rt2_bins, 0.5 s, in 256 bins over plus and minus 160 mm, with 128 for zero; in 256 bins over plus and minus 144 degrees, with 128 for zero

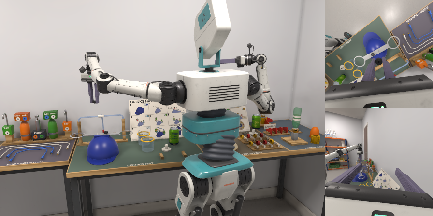R 350 -234 552, 58 81 -7, 81 -58 -7, 128. L 511 514 341, 0 0 -100, 61 79 1, 25. Base. Camera -1049 713 693, 90 -37 -26, -38 -92 -1

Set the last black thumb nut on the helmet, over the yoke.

0 128 128 128 128 128 128 0 131 127 54 128 128 128 254 128 128 128
